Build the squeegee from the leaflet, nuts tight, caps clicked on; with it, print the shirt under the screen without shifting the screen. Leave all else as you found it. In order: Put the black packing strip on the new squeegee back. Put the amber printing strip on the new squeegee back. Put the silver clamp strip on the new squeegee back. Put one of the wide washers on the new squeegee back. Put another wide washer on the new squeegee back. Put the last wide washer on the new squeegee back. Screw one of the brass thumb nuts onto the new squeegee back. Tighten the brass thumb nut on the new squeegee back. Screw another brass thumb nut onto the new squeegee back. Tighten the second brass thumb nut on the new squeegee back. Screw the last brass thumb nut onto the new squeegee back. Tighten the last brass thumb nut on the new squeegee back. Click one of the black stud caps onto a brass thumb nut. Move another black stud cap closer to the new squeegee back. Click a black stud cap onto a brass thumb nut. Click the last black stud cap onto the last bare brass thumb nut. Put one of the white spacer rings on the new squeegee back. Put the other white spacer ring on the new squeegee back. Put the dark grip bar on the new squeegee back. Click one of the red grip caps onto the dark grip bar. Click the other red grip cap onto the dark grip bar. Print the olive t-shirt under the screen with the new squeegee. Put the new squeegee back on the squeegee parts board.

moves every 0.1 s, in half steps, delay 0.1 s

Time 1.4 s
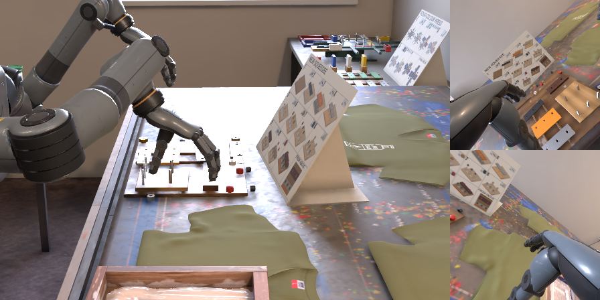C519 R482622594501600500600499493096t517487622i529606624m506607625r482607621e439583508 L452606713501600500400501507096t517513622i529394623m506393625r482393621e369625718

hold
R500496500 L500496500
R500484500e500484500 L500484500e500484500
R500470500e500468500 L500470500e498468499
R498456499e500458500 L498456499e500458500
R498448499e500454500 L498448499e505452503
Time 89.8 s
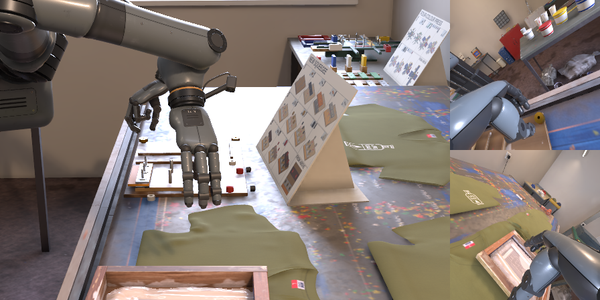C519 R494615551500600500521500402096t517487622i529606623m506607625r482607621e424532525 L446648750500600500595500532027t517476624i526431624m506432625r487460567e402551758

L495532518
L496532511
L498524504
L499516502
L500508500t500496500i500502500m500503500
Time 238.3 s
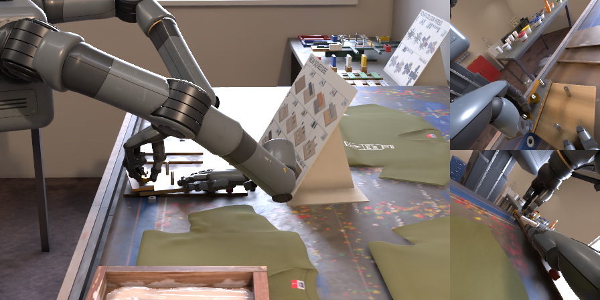C519 R496668653474595519421468552028t558603574i533643596m506652602r478644597e483588577 L457649658501600500582499443015t517469623i525438624m506438624r487459558e446554705

Rm500501497 L499500497502620501500
Rm500501497 L498500499502618501500e499452449
Rm500501496 L498502499501620498500
L498500499501622498500
Rm500498499 L499500502503620499500
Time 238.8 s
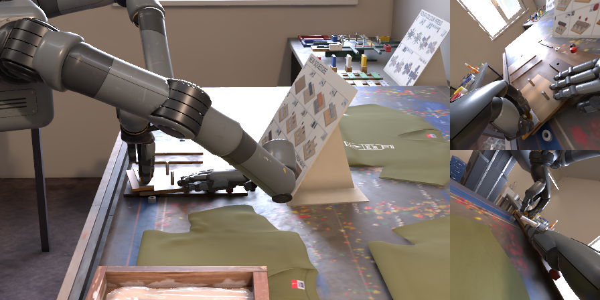C519 R496668653474595519421468552028t558603574i533643596m506653600r478644597e483588577 L457649657502600500486500401015t517469623i525438624m506438624r487458556e446542693

Rm500501496 L499502502502620501500
Rm500501500 L499500502500614500500t502479493i499509498m500511496r500499500
Rm500502500 L499498502500594500500t501493498i500503499m500504499r500499500
Rm500502501 L499496502500564500500t500501500i500499500m500499500r500501500
Rm500498503 L499496502500516500500t500501500i500499500r500501500
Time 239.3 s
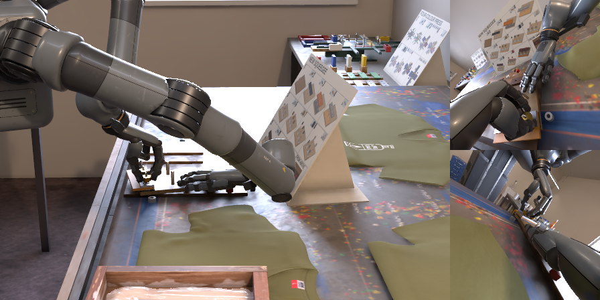C519 R496668653474595518421469552029t558603574i533643596m506655598r478644597e483588577 L456649657502600499413501450017t517471624i525437624m506437625r486457556e441529693

Rm500498503 L500494500500472500500t500501500i500498500m500498500
L501492498500430500500t500501500i500498500m500498500
Rm500499501 L498490499497404501500t500502500i500498500m500497500e513532498
L497490501497392501500i500500499
L500490500499390502500i500499500r500501503
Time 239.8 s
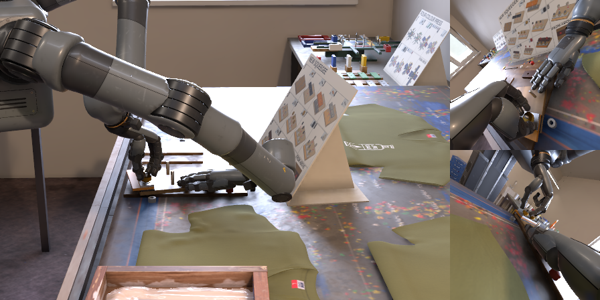C519 R496668653474595518421469552029t558603574i533643596m506654600r478644597e483588577 L456647657502600499460500408023t517473624i525435624m506433625r487458556e444535693

L500496500499390502500r500501505
Rm500499502 L500500500499390502500i500498501r500500507
L499500502499392502500r500501506
Rm500498502 L499500502499394502500r500501505
Rm500497503 L499502502499392502500i500499500
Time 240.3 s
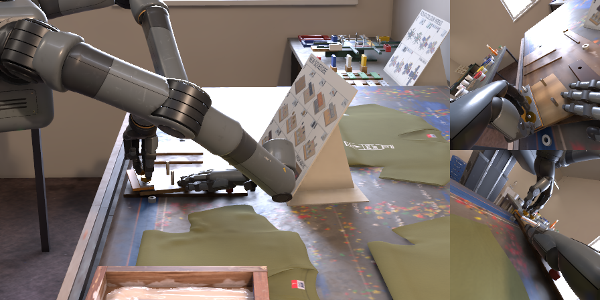C519 R496668653474595518421468552029t558603574i533643596m506654601r478644597e483588577 L456646657501600500557499418024t517474624i525433625m506433625r487460565e446548700

L499502502500392500500r500500502
Rm500499501 L499502502500392500500e487524564
Rm500499501 L502500501498392499500
L502500501498390499500
L499502502497392501500
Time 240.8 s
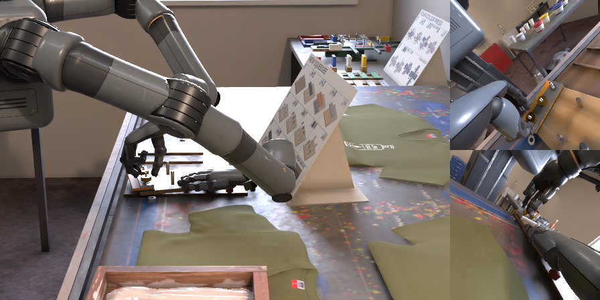C519 R496668653474595519421468552028t558603574i533643596m506653601r478644597e483588577 L456646657501600501600499505025t517474624i525432625m506433625r487460567e443555717

L498502504497392501500e457498581
L499500502500392500500
Rm500498502 L498498499500392500500
L497500501498396499500
L499500502498416499500
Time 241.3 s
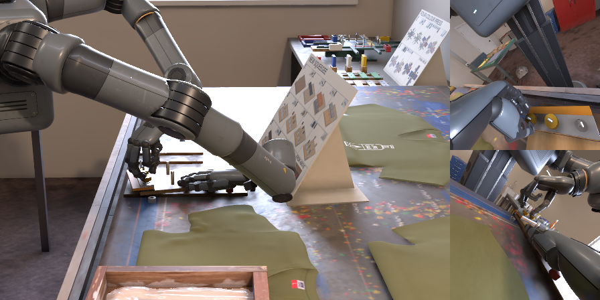C519 R496668653474595519421468552028t558603574i533643596m506653601r478644597e483589576 L456646658499600501550500587025t517474624i525432625m506433625r487460567e431553737

L497498501498444499500
L498498499499472497500
hold
hold
hold
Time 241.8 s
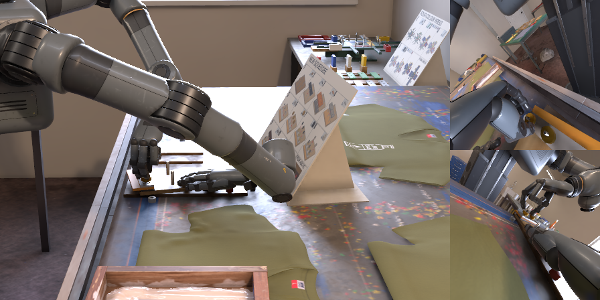C519 R496668653474595519421468552028t558603574i533643596m506653601r478644597e483589576 L456646658500600500525500597025t517474624i525432625m506433625r487460567e426551742

Rm500498502 L501512503500500500500t500497500i500503500m500503500
L501522503t500494500i500505500m500506500
L502518501
Rm500498503 L500506500500502500500t499500500i500505500m500506500
L500500500500510500500t500494498i500502499m500503498
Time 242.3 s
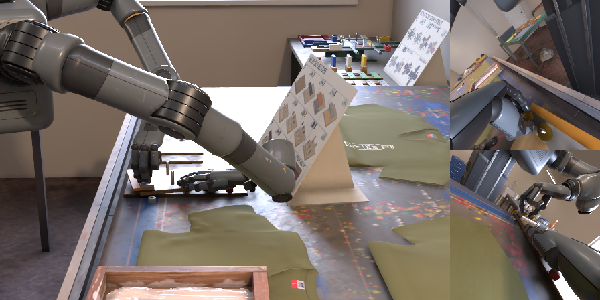C519 R496668653474595519421468552028t558603574i533643596m506653601r478644597e483589576 L456649658500600500525500597018t517472624i525436625m506437625r487460567e427553741

L502502501500522500500t501483495i499507498m500507497r500500498
Rm500498502 L502502501500538500500t503472490i499511496m500511494r500500497
L500502500500556500500t503471489i499514495m500513494
L501504498500576500500m500514494r500500497
L501504498502592501500r500500497
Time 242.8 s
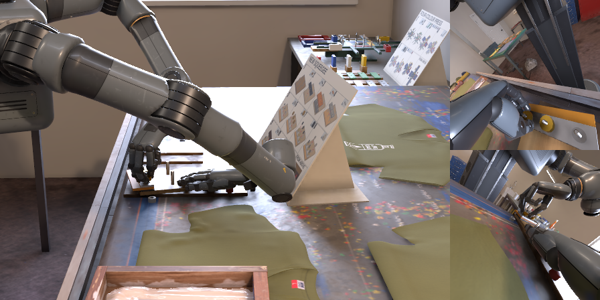C519 R496668653474595519421468552028t558603574i533643596m506653602r478644597e483589576 L456649658500600500563500578015t517469623i525437624m506438624r487460563e433556735

L501502498503606499500
L501502498501616498500r500500497
L501502498500620500500e547492403
L501502498502620501500
L500502500503620499500r500499498
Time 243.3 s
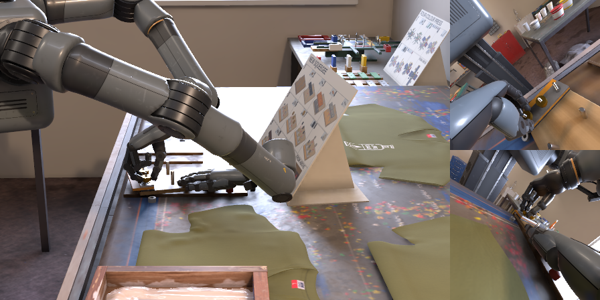C519 R496668653474595519421468552028t558603574i533643596m506653602r478644597e483588577 L457650658500600500599500485015t517469623i525437624m506438625r487460560e445556712

Rm500499502 L500502500503620499500
L500502500503620499500
L500500500501620498500t502472489r500499498
Rm500499501 L500500500501622498500
L500500500501620498500e494448458
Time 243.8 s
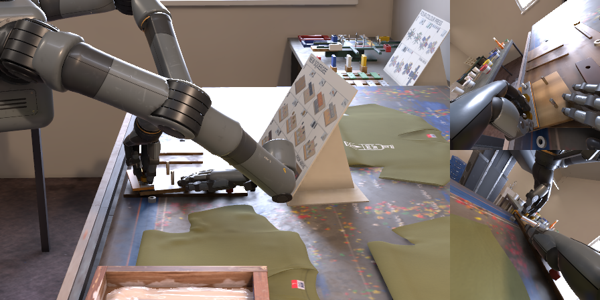C519 R496668653474595519421468552028t558603574i533643596m506653602r478644597e483588577 L457650658501600500529499404015t517469623i525438624m506438625r487458557e447547696

L502500501501618498500
L502502501501618498500
Rm500499500 L503502499500618500500t502476491i499514496m500510495r500499500
L503500499500614500500t502484495i499509497m500506497
Rm500498501 L501498498500594500500t501495499i500503499m500503499
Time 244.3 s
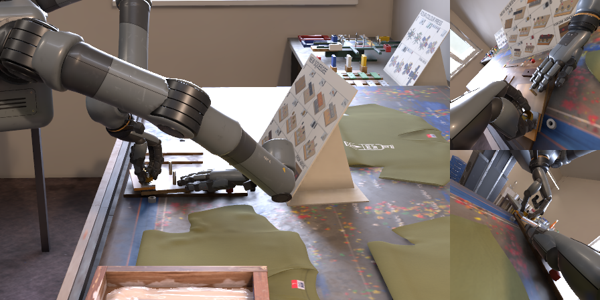C519 R496668653474595518421468552028t558603574i533643596m506653601r478644597e483588577 L457650658501600499428500430015t516469623i525436625m506439624r486457556e443532692

Rm500498502 L498496499500562500500t501500500i500499500m500501500r500501500
Rm500497503 L500494500500514500500t500501500i500499500m500499500
L500494500500468500500t500502500i500499500
L501492498500426500500t500502500i500498500m500498500
Rm500498503 L500490500500396500500t500503500i500497500m500497500e515538497
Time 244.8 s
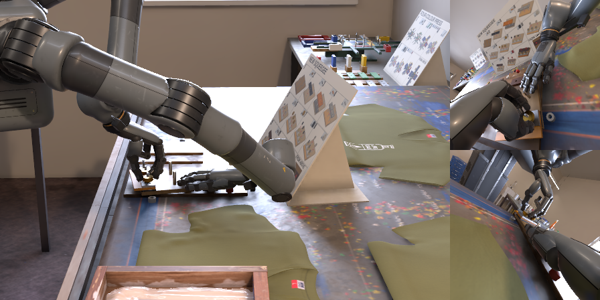C519 R496668653474595519421468552028t558603574i533643596m506652601r478644597e483588577 L457648658501600499429500430020t517472624i525433625m506437625r487458556e442531693

L500490500499384502500i500498500e515542502
L500492500499380502500i500501500m500496500r500501503
Rm500498502 L500494500499380502500i500501500r500501505
Rm500499502 L499498502499382502500r500500507
L501500503501382503500r500501506
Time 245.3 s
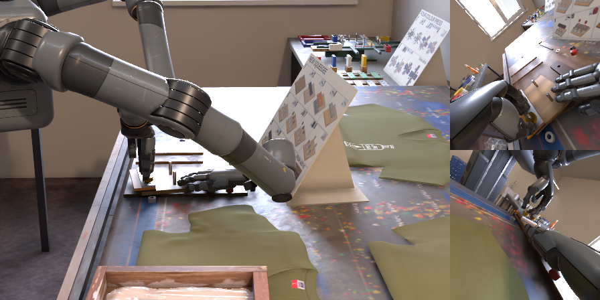C519 R496668653474595519421468552028t558603574i533643596m506653601r478644597e483588577 L457646658501600499529499404025t516474624i525432625m506432625r487459561e446544696

L501502503501382503500r500500505
L501502503499382502500
Rm500497503 L499502502500386500500r500500502e489528565
L499500502500412500500
L499500502500440500500
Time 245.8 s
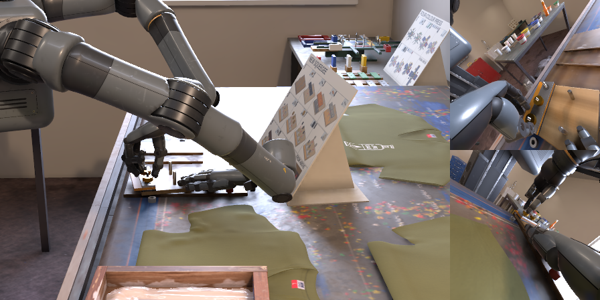C519 R496668653474595519421468552028t558603574i533643596m506653602r478644597e483588577 L457646658500600500597500474025t516474624i525432625m506432625r487460566e445553710

Rm500499501 L500500500499470502500
hold
L500500500498500499500
hold
hold
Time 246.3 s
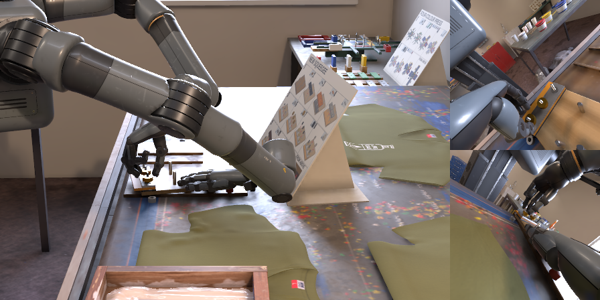C519 R496668653474595519421468552028t558603574i533643596m506653601r478644597e483589577 L457646658500600500599500488025t516474624i525432625m506432625r487460567e444554714

L504510500t500497500i500504500m500503500
L508520498t500495500i499506500m500506500
L505518498
Lt501500500i500501500m500506500
Lt501495498i500505498m500503498
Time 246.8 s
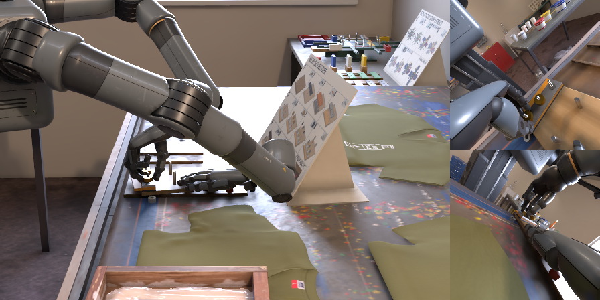C519 R496668653474595519421468552028t558603574i533643596m506653601r478644597e483588577 L458649658500600500599500487018t516471624i525435625m506437625r487460567e445556712

Lt502483495i499511497m500507496r500500498
Rm500498501 Lt503472490i499515495m500511494r500500497
L502500501500502500500t503478493i499512496m500509496
L502500501500516500500i499513496r500500497
Rm500499501 L502500501500532500500t503481494i499512496r500500497
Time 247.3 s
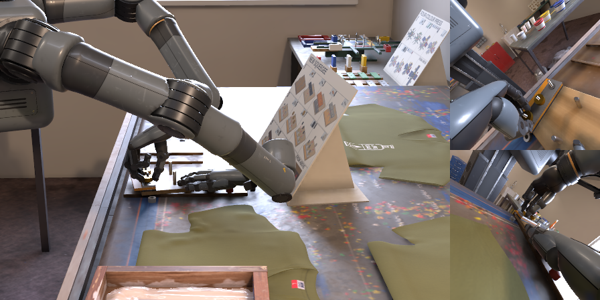C519 R496668653474595518421468552028t558603574i533643596m506652601r478644597e483588577 L458649658500600499598500482015t516469623i525436625m506438624r487460563e445556711

Rm500500501 L501500498501550498500
L501500498501564498500m500508497r500500497
Rm500499502 L503500499500572500500e508476452
Rm500498503 L502500501500572500500t503478492i499514495m500509496r500499497
L500500500501562498500t503475490i499516494m500510495
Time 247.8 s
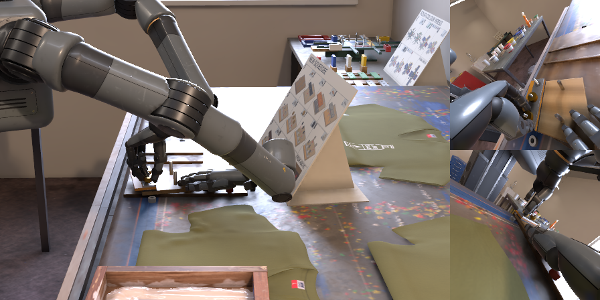C519 R496668653474595518421468552028t558603574i533643596m506653601r478644597e483588577 L458649658500600500573499432015t517469623i525436625m506439624r487459559e447551701

L500500500501548498500m500510496r500499498
Rm500499501 L500500500500528500500t501474490i499517494m500510496r500499498
Lt500474489i499518494r500499499
Rm500499500 Lm500510495r500499499
Rm500499501
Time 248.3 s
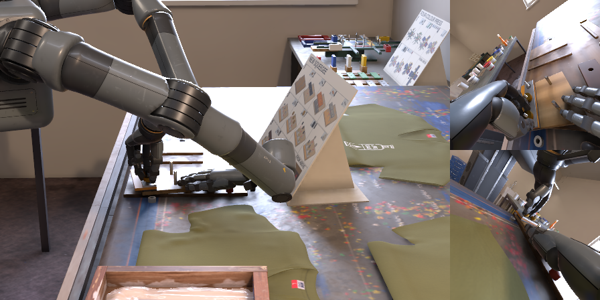C519 R496668653474595519421468552028t558603574i533643596m506653601r478644597e483588577 L458649658501600500556499417014t519468623i525436625m506439624r486458556e447549698

Rm500498502
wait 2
L502500501500518500500
L502500501500534500500
L500500500501542498500
L500500500500540500500t499474490
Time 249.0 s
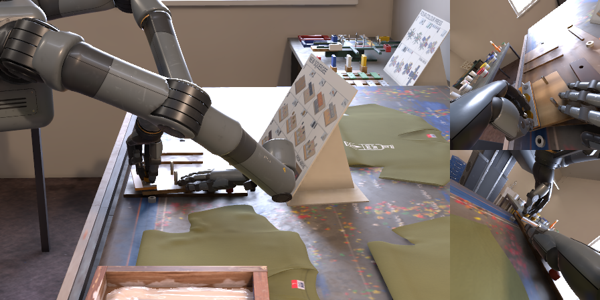C519 R496668653474595519421468552028t558603574i533643596m506653601r478644597e483588577 L458649658501600500538500408013t519468623i525436625m506439624r486457556e447547696

L500498500500524500500
hold
L500500500500502500500
Lt498475490m500510496
hold
hold
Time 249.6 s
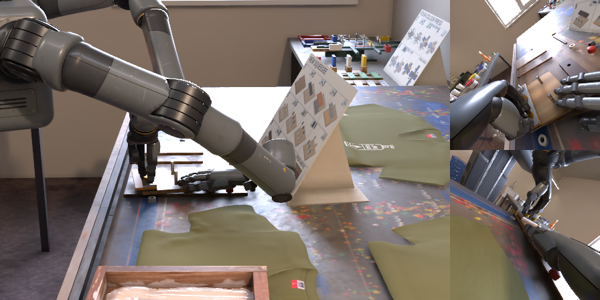C519 R496668653474595519421468552028t558603574i533643596m506653602r478644597e483588577 L458649658501600500528500404014t518468623i525435625m506439624r486457556e446546695

L500500500500512500500
Rm500499501 L500500500500522500500
L500500500500526500500
L500500500498524499500
L500500500498516499500
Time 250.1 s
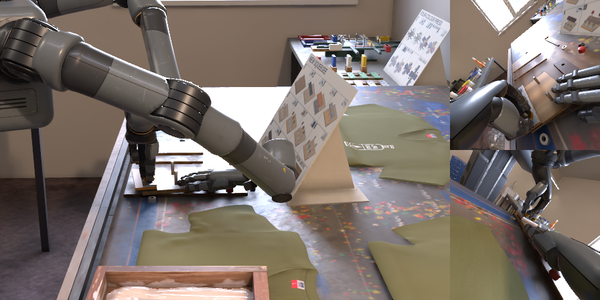C519 R496668653474595519421468552028t558603574i533643596m506653601r478644597e483588577 L458649658501600500514500401014t518468623i525435625m506439624r486457556e446544694

hold
hold
Rm500499502
hold
Lt498475490i499519493m500509496
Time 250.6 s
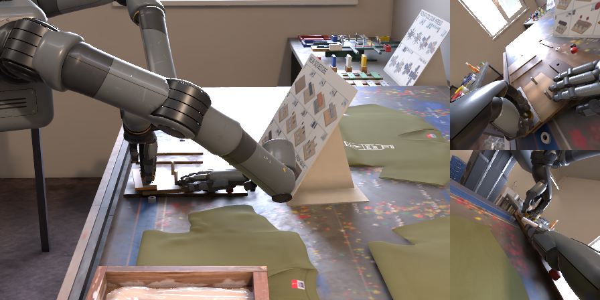C519 R496668653474595519421468552028t558603574i533643596m506653601r478644597e483588577 L458649658501600500510500401013t518468623i525435625m506440624r486457556e446543694

Rm500499501
Rm499500500
L500500500500502500500
L500500500500510500500
Rm500498502 L500500500500520500500
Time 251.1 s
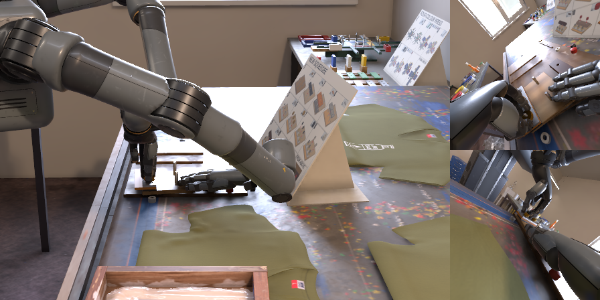C519 R496668653474595518421468552029t558603574i533643596m506654601r478644597e483588577 L458649658501600500508500400014t516468623i525436625m506439624r486457556e446543693

L500498500500524500500
L500500500500522500500
hold
L500498500500506500500
hold
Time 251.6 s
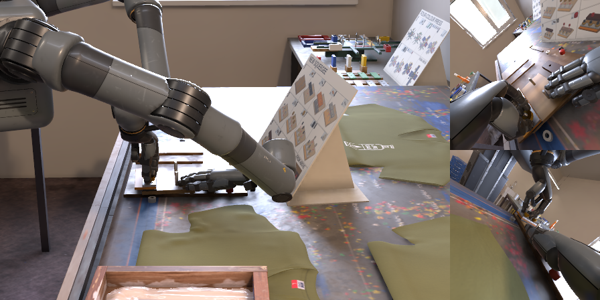C519 R496668653474595519421468552028t558603574i533642597m506653601r478644597e483588577 L458649658501600500494500400014t516468623i525435625m506439624r486457556e446541693

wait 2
Lt500487496i499510497m500505498
L501496498t500501500i500501500m500501500
L501492498i500499500m500499500
L502490501498498499500t499501500i500499500m500498500
L502490501500482500500t499501500i500499500m500498500
L500494500499464502500t500502500i500498500m500498500
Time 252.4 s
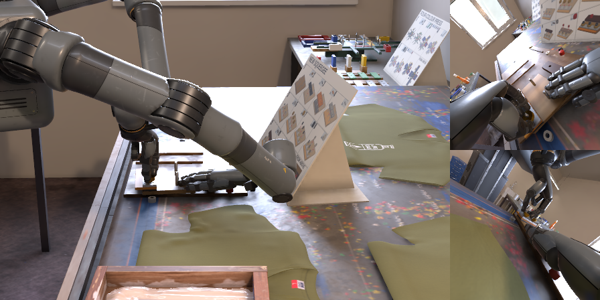C519 R496668653474595519421468552028t558603574i533642597m506653601r478644597e483588577 L458648658501600499496499400018t516470623i525433625m506437624r486457556e445541694

L500496500499452502500t500503500m500497500
Ri500501499 L501496503500448500500t501503500m500497500r500501504
L501496503502450501500i500500499m500497500r500503506
L499496502501454503500r500502508
L500496500499472502500t500501500
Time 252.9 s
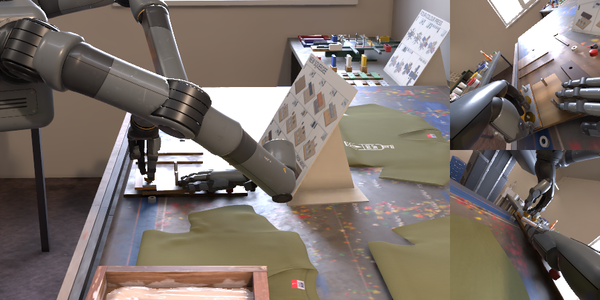C519 R496668653474595519421468552028t558603574i533643597m506653601r478644597e483588577 L458647658500600500539500408024t516473623i525432625m506433625r487460561e446546697

Lr500500504
L500500500
Lr500500502
hold
hold
L499512502t500496500i500504500m500505500
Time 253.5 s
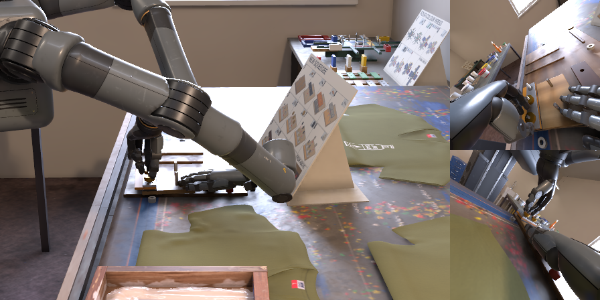C519 R496668653474595519421468552028t558603574i533643597m506653601r478644597e483588577 L458646658500600500546500411025t516474623i525432624m506433625r487460567e446546698

L499524502
L499518502i500504500m500505500
Lt500502500i500504500m500501500
Rm500498501 Lt501495499i500502500m500503499
L500502500t502484496i500506498m500508497r500500497
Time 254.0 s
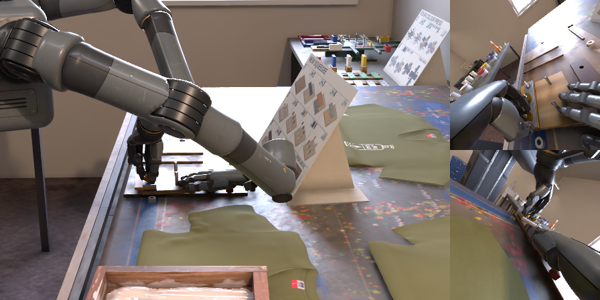C519 R496668653474595519421468552028t558603574i533643597m506653601r478644597e483588577 L458649658500600500546500411019t516472623i525436625m506437625r487460567e447548698

Lt503473490i499511496m500512494
Rm499497503 L500500500500502500500t503472489i499513495m500513494r500500497
Rm499498502 L500500500500522500500t503472489i499514495m500514493r500500497
L500500500500544500500m500514494r500500497
Ri500501498 L500500500500554500500r500500497e496472477
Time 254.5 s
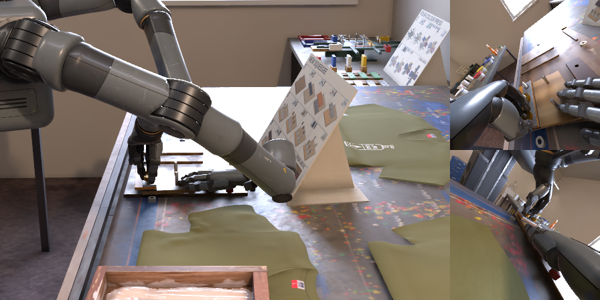C519 R496668653474595519421468552028t558603574i533642597m506652601r478644597e483588577 L458650658499600500531500405014t516469623i525436624m506439624r487460562e447547696

L502500501501552498500m500512495r500500497
L504500502501534498500
Li499516495m500510496r500499497
hold
Rm499499502
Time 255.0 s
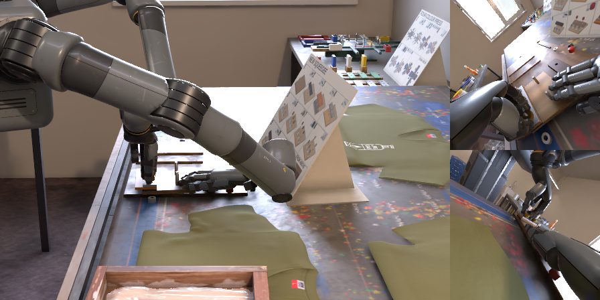C519 R496668653474595519421468553027t558603574i533642596m506652601r478644597e483589577 L458650658500600500507500400014t518468623i525435625m506441624r487459558e446543693

Lr500499499
Ri500502499 L504500500
Rm499499503
Ri500501499
Ri499500500m499499501 L504500500500504500500
Rm499498502 L504500500498512499500
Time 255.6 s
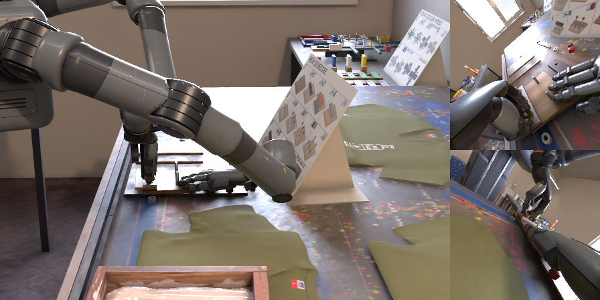C519 R496668653474595519421468552028t558603574i533642597m506653602r478644597e483589577 L458650658500600500506500400014t518468623i525435625m506441624r487458557e446543693

Ri500502498 L504500502498522499500
Ri500502497m499500501 L504500502500526500500t500474490i499517494r500499499
Ri500501499 L504500500500526500500
Ri500499501m499500500 L504500500498518499500
Ri500502497m499500500
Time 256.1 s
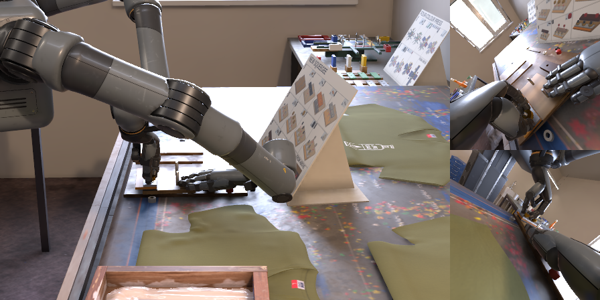C519 R496668653474595519421468553028t558603574i533642598m506653602r478644597e483589577 L458650658499600500487500401013t519468623i525435625m506441624r486457556e445541692

Ri500502496m499500500
Ri500501497
Ri500502497
Ri500503497m500499501 Lt498475490m500509496
Ri500503496
Ri500502497
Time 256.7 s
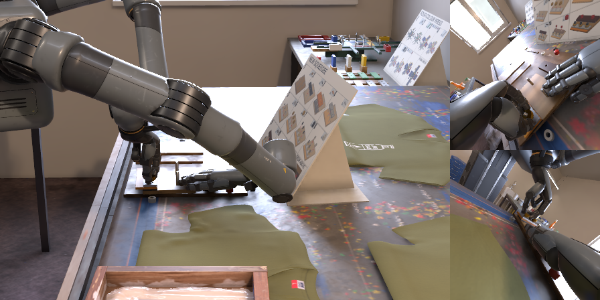C519 R497668653474595519421468553028t558603574i533643596m506653601r478644597e483589577 L458650658500600500486500401013t519468623i525435625m506441624r486457556e445540693

Ri500501499m500499500 Lt498481493i499513496m500506497
Ri500502499 L503498499t499493498i500505499m500502499
Ri500503497 L503496499t500501500i500499500m500499500
Ri500501499 L504494500t500501500i500499500m500499500
Ri500501498 L504490500t499502500i500499500m500498500
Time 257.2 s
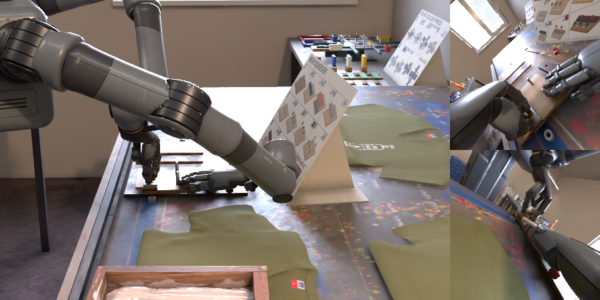C519 R497668653474595519421468553028t558603574i533643596m506653601r478644597e483589577 L458649658500600500486500401017t519470623i525433625m506439624r486457556e445540693

Rm500501500 Lt500502500i500498500m500498500
Rm500501500 Lt500502500i500497500m500498500
Ri500501500m500500501 L501498498i500499500m500499499
Rm500499501 Li500501500m500499499
hold
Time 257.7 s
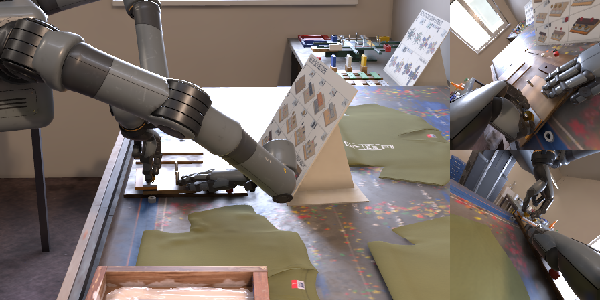C519 R496668653474595519421468553029t558603574i533643596m506654601r478644597e483589577 L458648658500600500486500401022t519472623i526431625m506436624r486457556e445539693

Ri500502498 L500498500
L499494502
Ri500501498m500499501 L500484504500496500500
L502470508500488500500t500501500m500498500r500501502
Ri500501498 L512456525500466500500t499502500i500499500m500497501r500501505
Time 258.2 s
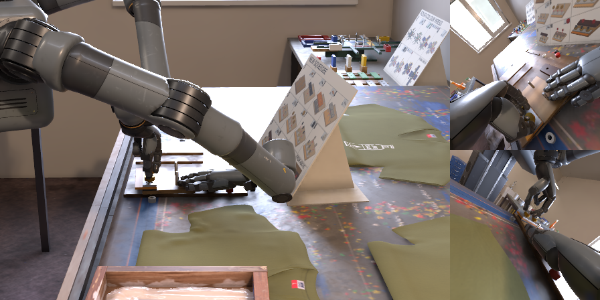C519 R496668653474595519421468552028t558603574i533642597m506653601r478644597e483588577 L459645659500600499490499401022t519472623i525432625m506435624r486457556e444537695

Ri500501498m500499501 L522448547500438500500t498502500m500496501r500501505
Ri500502497m500499501 L532448566499416502500r500501505
Ri500502496 L536450579499400502500t499501500r500501505
Ri500502496 L537458582499394502500r500501505
Ri500502496 L539470583498392504500
